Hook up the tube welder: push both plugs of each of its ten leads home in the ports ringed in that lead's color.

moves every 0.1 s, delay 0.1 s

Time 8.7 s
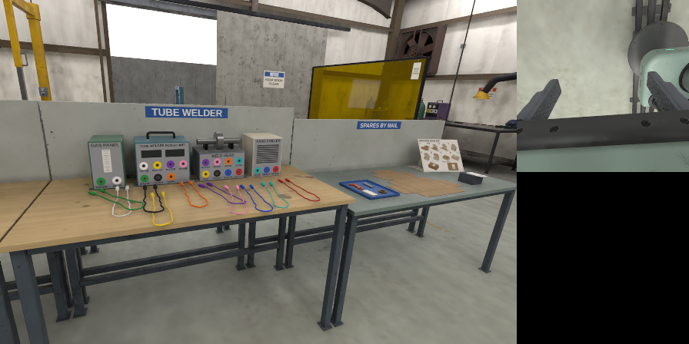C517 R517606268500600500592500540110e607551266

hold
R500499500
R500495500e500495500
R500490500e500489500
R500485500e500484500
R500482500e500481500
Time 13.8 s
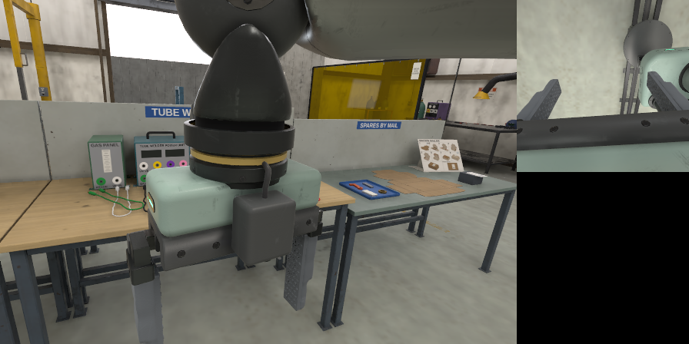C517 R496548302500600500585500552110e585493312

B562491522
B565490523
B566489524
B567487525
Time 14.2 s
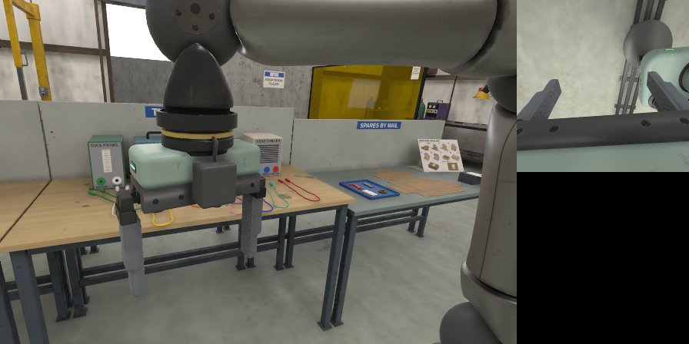C517 R486548318500600500582500557110e577493331

B569485526
B570484526
B571482526
B571480526
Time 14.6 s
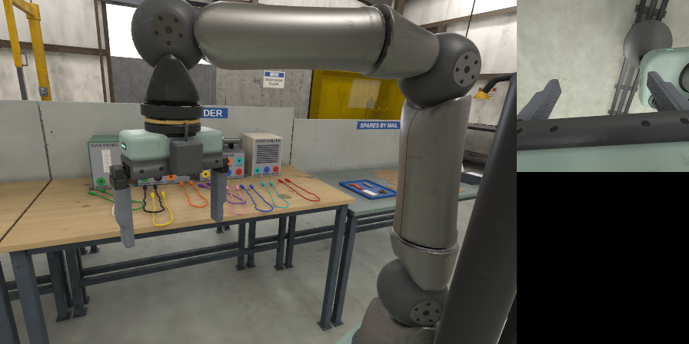C517 R473548341500600500577500564110e561493365

B571479527
B570478527
B569476526
B568474526
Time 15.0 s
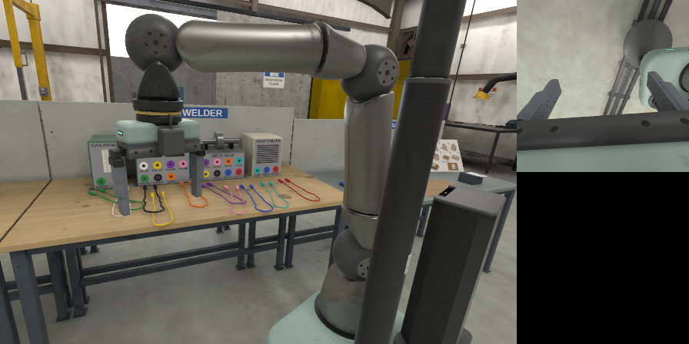C517 R462548363500600500571500570110e547493394

B567474526
B566473525
B563472524
B561472524
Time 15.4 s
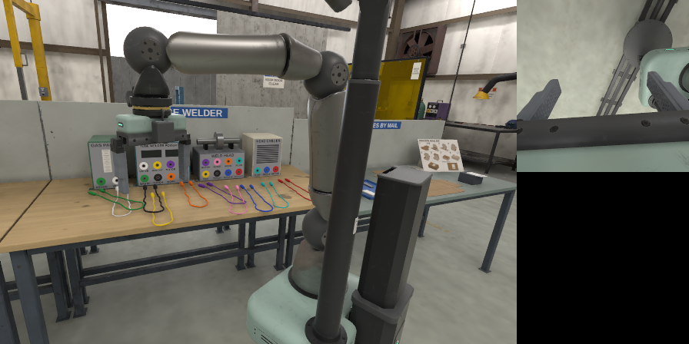C517 R452548384500600500565500576110e535493421

B558472524
B555472523
B553472522
B550472520
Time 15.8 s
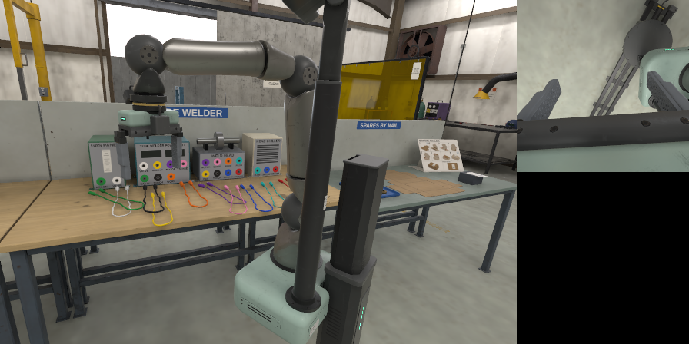C517 R445548400500600500560500580110e526493440

B547473519
B543475519
B540476518
B536477516
